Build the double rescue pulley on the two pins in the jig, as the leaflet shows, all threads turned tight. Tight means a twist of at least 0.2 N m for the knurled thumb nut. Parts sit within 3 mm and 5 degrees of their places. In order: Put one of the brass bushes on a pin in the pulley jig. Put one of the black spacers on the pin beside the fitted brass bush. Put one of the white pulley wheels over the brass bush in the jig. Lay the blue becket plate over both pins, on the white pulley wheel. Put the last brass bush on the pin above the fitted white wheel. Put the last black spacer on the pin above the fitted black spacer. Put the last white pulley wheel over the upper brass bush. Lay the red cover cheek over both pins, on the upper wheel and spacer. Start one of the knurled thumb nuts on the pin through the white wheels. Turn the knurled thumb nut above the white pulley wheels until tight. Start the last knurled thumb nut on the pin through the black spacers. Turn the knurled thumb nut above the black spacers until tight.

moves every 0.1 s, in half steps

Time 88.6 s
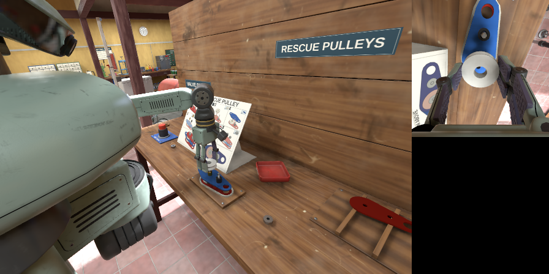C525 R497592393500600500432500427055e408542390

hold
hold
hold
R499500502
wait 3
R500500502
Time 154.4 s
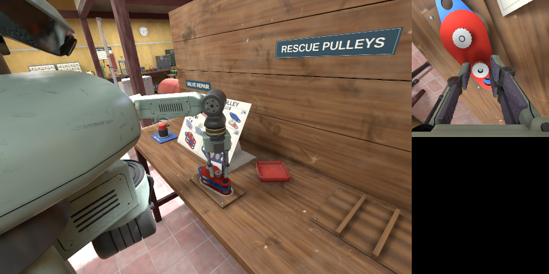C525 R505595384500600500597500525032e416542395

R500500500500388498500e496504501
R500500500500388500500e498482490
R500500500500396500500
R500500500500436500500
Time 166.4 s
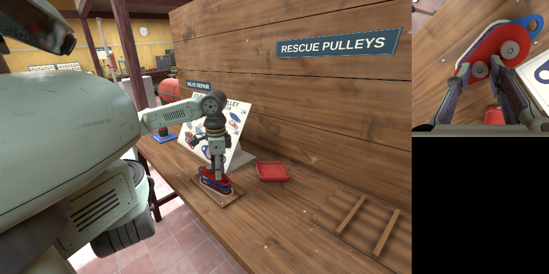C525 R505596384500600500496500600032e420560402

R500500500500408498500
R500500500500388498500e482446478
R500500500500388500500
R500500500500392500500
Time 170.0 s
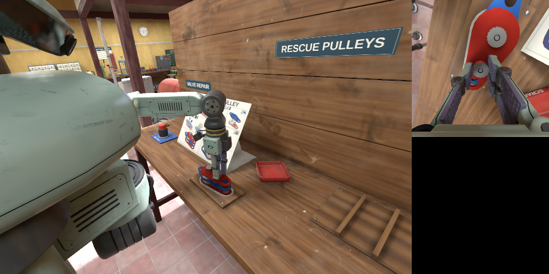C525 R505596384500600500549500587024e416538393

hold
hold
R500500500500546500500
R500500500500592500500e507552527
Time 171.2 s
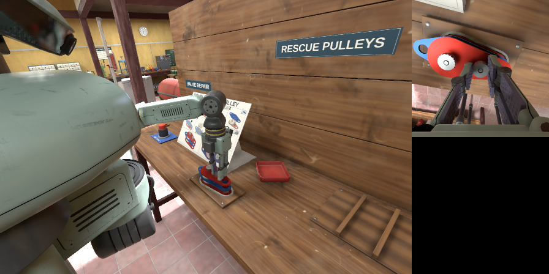C525 R505596384500600500570500428024e418551399

R500500500500614502500e502500501
R500500500500614502500e502502501
R500500500500612502500e505504503
R500500500500610502500e500492498
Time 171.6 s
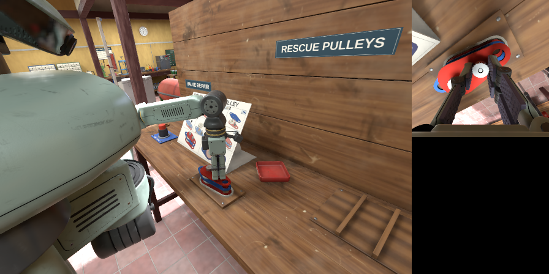C525 R505596384500600500493500400024e418552399

R500500500500610500500e500500500
R498500500500612500500e498500499
R498500500500612500500e499494496
R500500500500612502500e498498500
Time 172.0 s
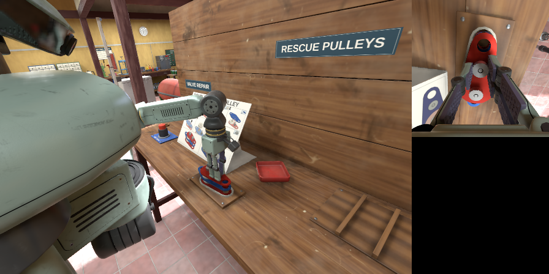C525 R505596384500600500429500429024e418551399

R500500500500612502500e500496500
R500500502500612500500e503508503
R499500502500612500500e500502500
R499500502500612502500e500502502
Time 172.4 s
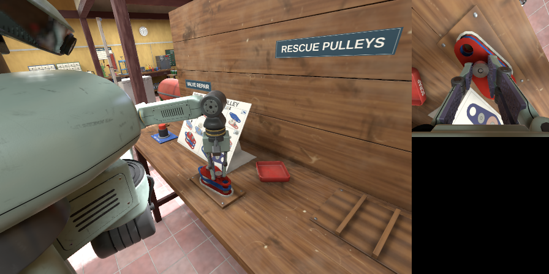C525 R505596384501600500401501514024e418552399

R498500500500614502500e500498500
R500500502500612502500e500492498
R500500502500612502500e502500501
R500500502500612502500e503504503
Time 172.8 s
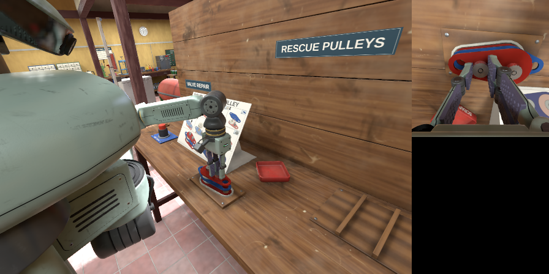C525 R505596384500600499443501582024e418552399

R500500502500614500500e503508503
R500500500500604500510
R500500500502566500507
R500500500500526500500
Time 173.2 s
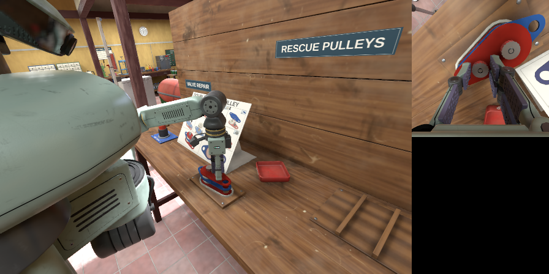C525 R505596384500600500500500600031e419556401

R500500500
hold
hold
R500500500502456500500
R500500500502412500500e487452481
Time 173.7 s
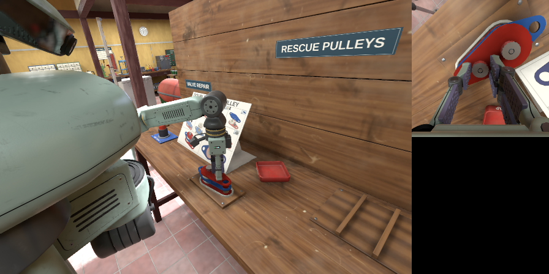C525 R505596384500600500488500599031e419555400

R500500500500394500500
R500500500500392500500
R500500500500392498500
R498500500500392498500e493478487
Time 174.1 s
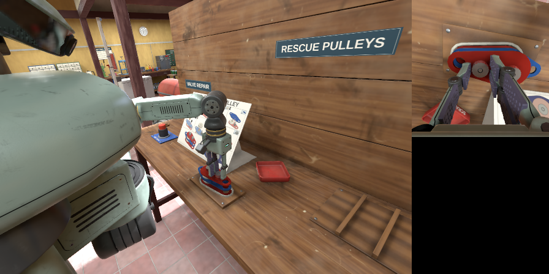C525 R505596384500600500421500561031e416543395

R498500500500392500500e496486493
R500500500500394500500e500494498
R500498500500392500500e499508504
R500498500500392498500e500498498
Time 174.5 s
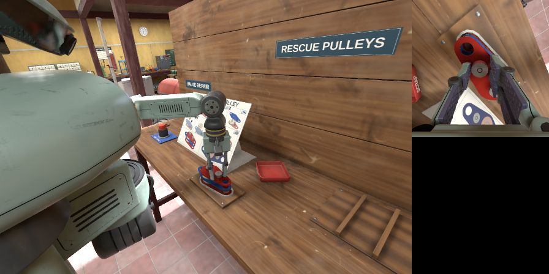C525 R505596384500600500401500486031e416542395

R502500500501394498500e500498498
R500500500502392500500e501508504
R500500500500392500500e500502502
R500500500500392500500e500494498
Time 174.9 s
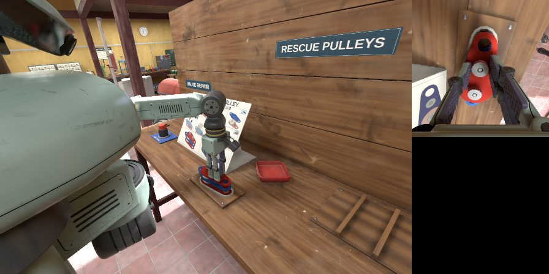C525 R505596384500600500440500420031e416542395

R500500500500392500500e499490496
R500500500500392500500e502502501
R500500500500392500500e501512506
R500500500500394498500e498504500
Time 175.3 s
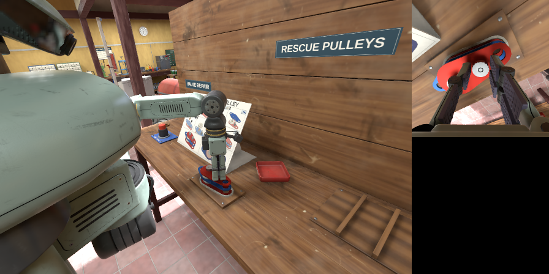C525 R505596384499600500516500401031e416543395

R500500500502394500500e498496499
R500500500500392500500e499490496
R500502500500390500500e500500500
R500500500500392500500e500498498
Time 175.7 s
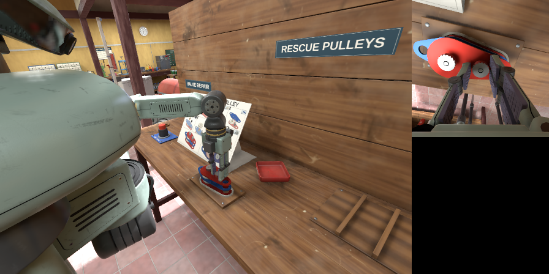C525 R505596384500600500582500443031e416542395

R500500500500394500500e500500500
R500498500500392500500e500504502
R500500500502392500500e499504502
R500500500502394500500e500504502
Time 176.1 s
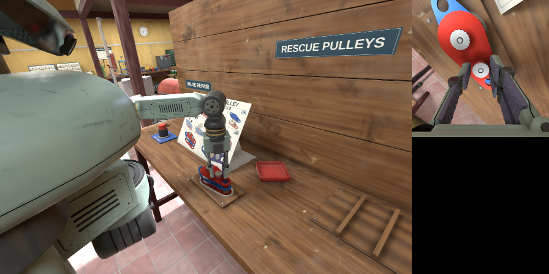C525 R505596384500600500598500518031e416542395

R500500500500392500500e499488494
R500500500500398500500e500496498
R500500500500436500500
R500500500500476500500e499508504
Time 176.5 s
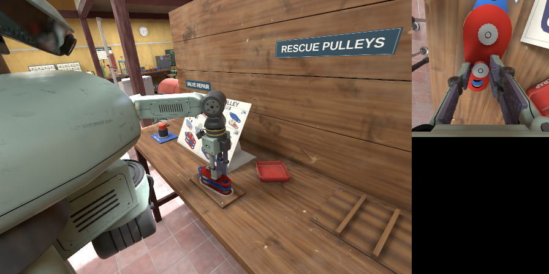C525 R505596384500600500566500575031e416541394

hold
R500500500500500500482
hold
hold
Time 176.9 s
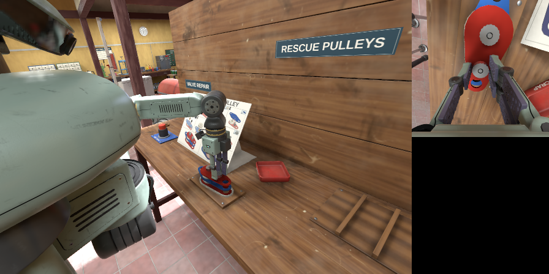C525 R505596384500600500565500576026e416542395

hold
hold
hold
hold
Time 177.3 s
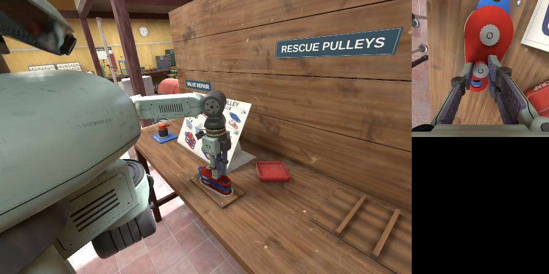C525 R505596384500600500565500576024e416542395

hold
R500500500500544500500
R500500500500588500500
R502500500500602500500
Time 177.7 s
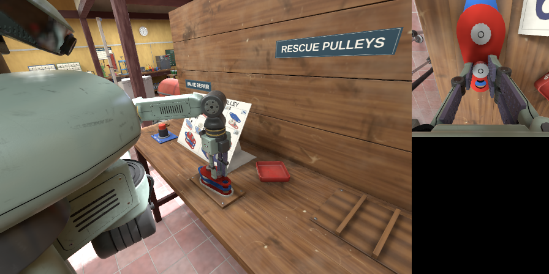C525 R505596384500600500586500552024e417546397

R502500500500602500500e508532515
R500500500498606500500e504522509
R500500500498608500500e501510504
R500500498500606500500e502506501
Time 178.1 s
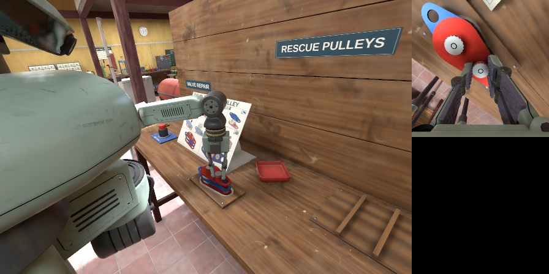C525 R505596384500600500597500477024e418551399

R500500498500604500500e500496498
R500500500500608502500e503504503
R500500500500606502500e500496500
R498500500500604502500e500496498
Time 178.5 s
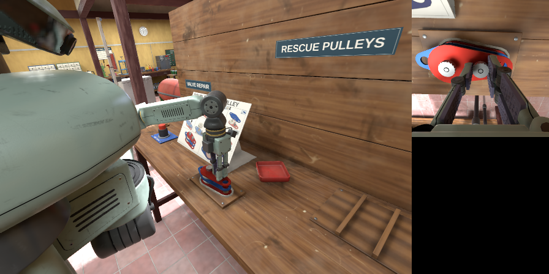C525 R505596384500600500554500416024e418552399

R498500500500606502500e497492497
R500500500500606502500e500502502
R500500500500606502500e502500501
R498500500500606502500e500494498
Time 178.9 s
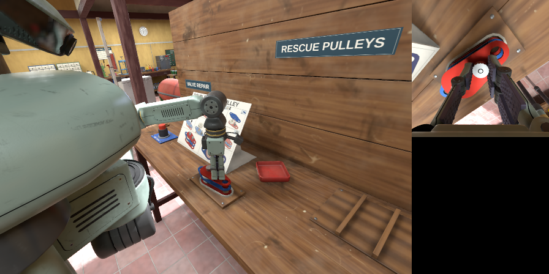C525 R505596384500600500478500402024e418552399

R498500500500604500500e498500499
R498500500500606502500e500500500
R498500500500604502500e502502501
R499500502500606502500e500494498
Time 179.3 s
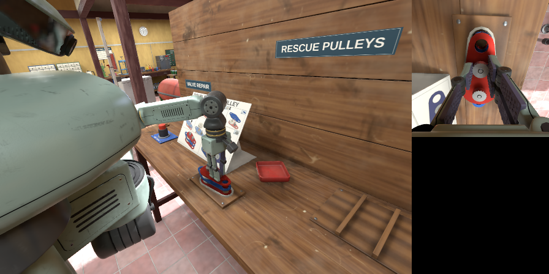C525 R505596384500600500416501445024e418552399

R499500502500606502500e500504502
R499500502500606502500e500498500
R499502502500608502500e503506503
R499500502500604502500e500498500
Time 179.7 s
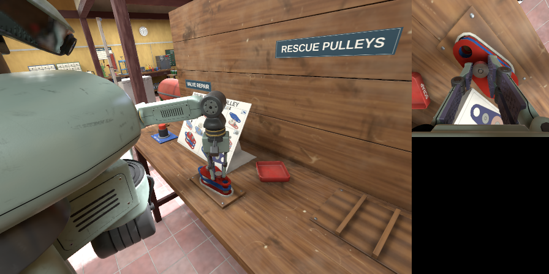C525 R505596384501600500402501520024e418552399

R500500502500606502500e502500501
R500502502500606500500e500496498
R500502500500608500500
R500502502500608500500e510536514
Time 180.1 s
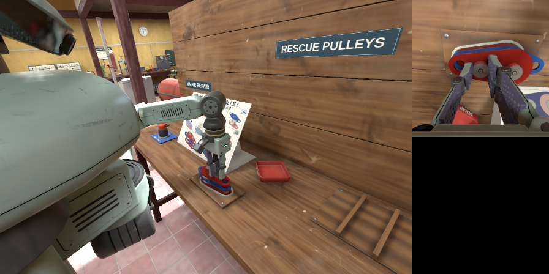C525 R505596384500600500444500583025e418553400

R500502502500602502500
R500500500500564500500
hold
hold
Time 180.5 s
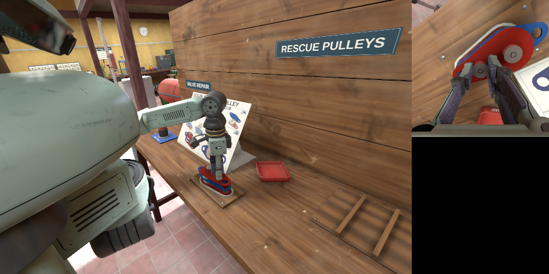C525 R505597384500600499489501599024e420559402

R500500502
R500500502502500500510
R500500502502500500508
hold
R500500502500500500500
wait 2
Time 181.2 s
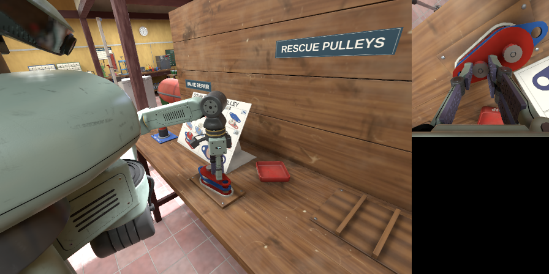C525 R505597384500600500489500599027e420559402

hold
hold
R500496500500500500538
R500476500e496468491
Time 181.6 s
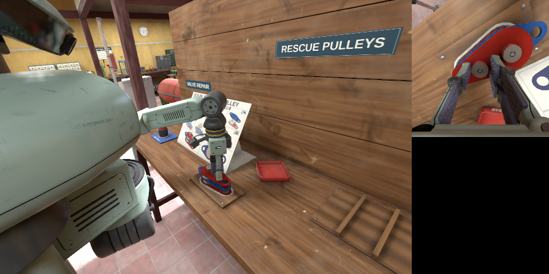C525 R505596384500600500489500599032e420559402

R500452498e494442483
R496428493e495436481
R490416486e498448482
R482414478
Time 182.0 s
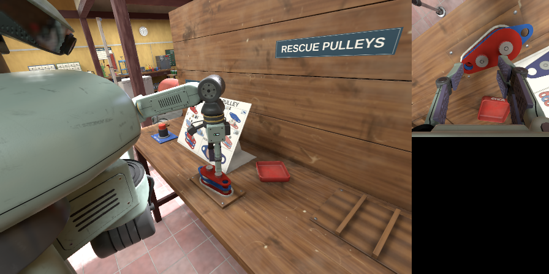C525 R504582383500600500489500599061e419547398

R476424469
R476444471
R480464476
R488484486
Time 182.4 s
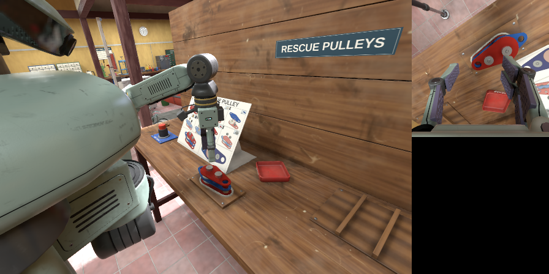C525 R499570377500600500489500599070e417541395

R497496495
hold
hold
hold
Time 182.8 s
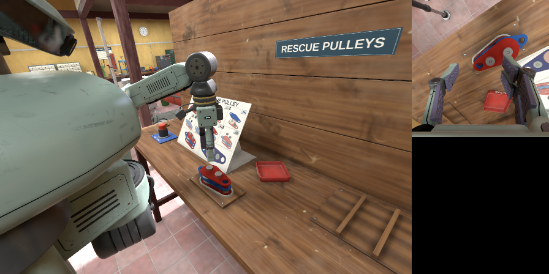C525 R499569376500600500489500599070e417541395

hold
hold
hold
hold
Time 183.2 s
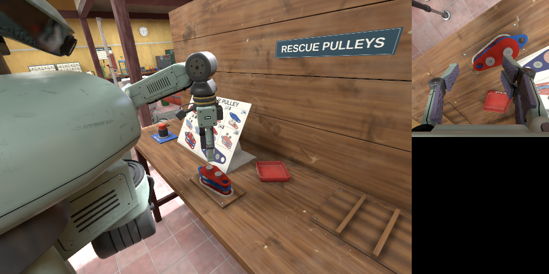C525 R499569376500600500489500599070e417541395

hold
hold
hold
hold
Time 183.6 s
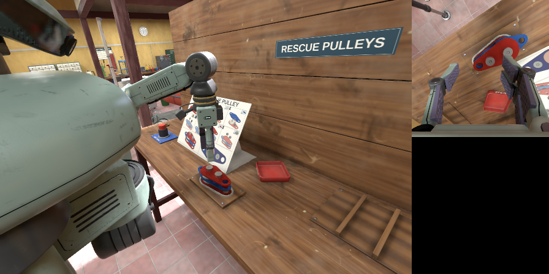C525 R499569376500600500489500599070e417541395

done
